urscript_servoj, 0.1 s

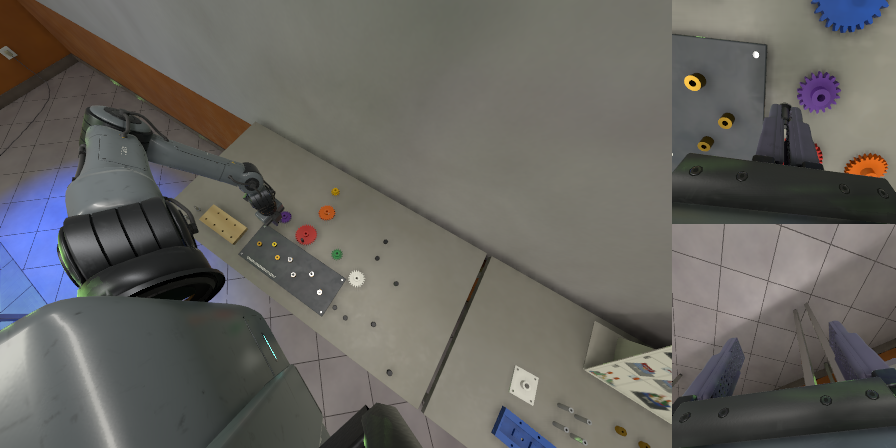R joints -37 91 -57 119 5 -28 88, 20 -440 95, 0 0 -100, 0 100 0, 94. L joints -24 76 -29 105 -39 -24 19, 197 468 72, 0 0 -100, 97 26 0, 9. Torso joints 621. Base. Head 54 69. Camera 193 45 928, 21 29 -93, 81 -59 0
servoj([-0.6453, 1.5815, -1.0029, 2.0776, 0.0878, -0.4970, 1.5351]) # right
rq_move(0) # right
servoj([-0.4236, 1.3352, -0.5133, 1.8269, -0.6746, -0.4219, 0.3291]) # left
rq_move(232) # left
set_torso([0.621])
set_base([0.000, 0.000, 0.0000])
set_head([0.9439, 1.2013])

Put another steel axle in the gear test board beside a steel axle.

servoj([-0.4751, 1.3219, -0.5444, 1.9428, -0.6208, -0.5337, 0.3662]) # left
rq_move(255) # left
set_base([0.000, 0.000, 0.0002])
set_head([0.9412, 1.2007])
